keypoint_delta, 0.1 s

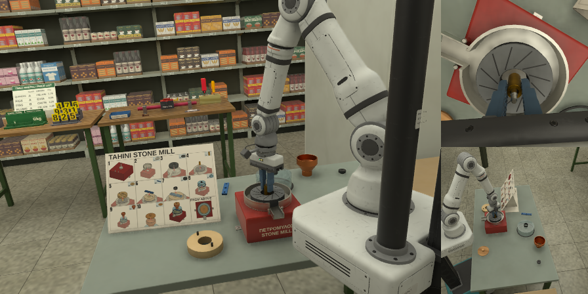R 119 503 1027, -1 100 -1, -65 0 76, 19. Base. Camera 648, -3 32 95, 100 8 0

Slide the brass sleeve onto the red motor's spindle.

R500498500510500489490500512 B500500500
